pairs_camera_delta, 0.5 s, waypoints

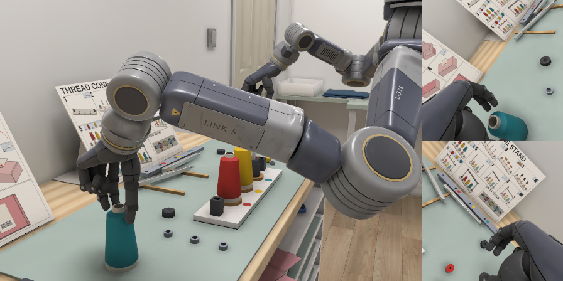R 137 -100 1198, 0 97 25, -97 -6 23, 35, tips 15 22 124, 24 72 126, 6 72 125, -10 40 66, -21 39 59. L -147 107 639, 0 97 25, 63 20 -75, 53, tips 15 -12 125, 24 -80 126, 6 -81 126, -10 -40 66, -21 -39 60. Base. Camera 372, 0 -97 -25

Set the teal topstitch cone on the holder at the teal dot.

R: position x=+0 y=-1 z=+1 grip=+1 thumb thumb_x=+0 thumb_y=-1 thumb_z=+0 index index_x=+0 index_y=+0 index_z=-1 middle middle_x=+0 middle_y=+0 middle_z=-1 ring ring_x=+0 ring_y=+0 ring_z=+0 little little_x=-1 little_y=+0 little_z=+0 | L: position x=+0 y=+17 z=+4 rotation rx=+0.0 ry=+0.0 rz=+0.0 grip=-15 thumb thumb_x=+0 thumb_y=-7 thumb_z=+0 index index_x=+0 index_y=+8 index_z=+0 middle middle_x=+0 middle_y=+10 middle_z=+0 ring ring_x=+0 ring_y=+0 ring_z=+0 little little_x=+1 little_y=+0 little_z=+0 | base forward=+0 left=+0 turn_left=+0.0
